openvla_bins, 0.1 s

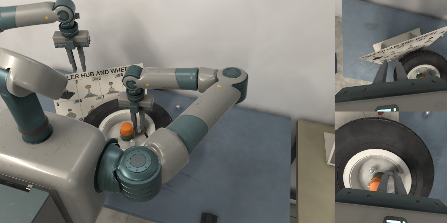R -120 60 1226, 0 70 72, 99 11 -11, 18. L -369 -182 1232, -1 69 72, 100 -4 5, 27. Base. Camera 1086, 1 -69 -72

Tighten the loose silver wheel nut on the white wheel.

129 128 128 128 157 158 0 128 128 128 128 128 128 53 128 128 128
